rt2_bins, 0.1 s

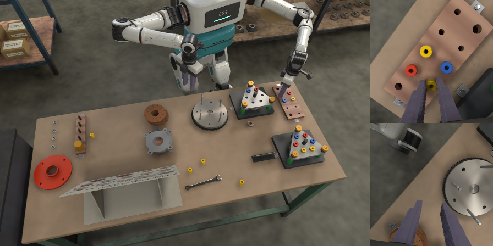R 359 -300 162, 0 0 -100, 95 31 0, 37. L 540 181 32, 0 0 -100, 52 -85 0, 21. Base. Camera 1119 -705 1157, -48 24 -84, 45 89 0

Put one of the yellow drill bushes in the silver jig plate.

0 128 128 128 128 128 128 182 128 128 131 128 128 128 254 128 128 128
